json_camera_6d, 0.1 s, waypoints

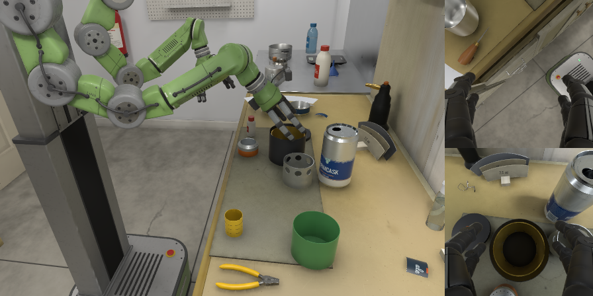R 203 -74 916, 68 63 37, 0 51 -86, 110, tips 18 -63 147, 18 63 147, -18 63 147, -18 -63 147. L -24 -226 1269, 33 89 32, -77 45 -45, 126, tips 18 74 147, 18 -74 147, -18 -74 147, -18 74 147. Base. Camera 531, -4 -86 -50
{"right": {"position": [0.203, -0.074, 0.916], "rotation": [0.736, -0.582, -0.345, -0.002, 0.508, -0.861], "gripper": 0.110, "thumb": [0.018, -0.063, 0.147], "index": [0.018, 0.063, 0.147], "middle": [-0.018, 0.063, 0.147], "ring": [-0.018, -0.063, 0.147]}, "left": {"position": [-0.024, -0.226, 1.269], "rotation": [0.547, 0.102, -0.831, -0.771, 0.447, -0.453], "gripper": 0.126, "thumb": [0.018, 0.074, 0.147], "index": [0.018, -0.074, 0.147], "middle": [-0.018, -0.074, 0.147], "ring": [-0.018, 0.074, 0.147]}, "base": [0.000, 0.000, 0.000]}

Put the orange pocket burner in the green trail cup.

{"right": {"position": [0.198, -0.087, 0.910], "rotation": [0.739, -0.575, -0.350, -0.011, 0.509, -0.861], "gripper": 0.081, "thumb": [0.018, -0.050, 0.147], "index": [0.018, 0.046, 0.147], "middle": [-0.018, 0.046, 0.147], "ring": [-0.018, -0.044, 0.147]}, "left": {"position": [-0.025, -0.226, 1.269], "rotation": [0.547, 0.102, -0.831, -0.771, 0.448, -0.452], "gripper": 0.126, "thumb": [0.018, 0.074, 0.147], "index": [0.018, -0.074, 0.147], "middle": [-0.018, -0.074, 0.147], "ring": [-0.018, 0.074, 0.147]}, "base": [0.000, 0.000, 0.000]}
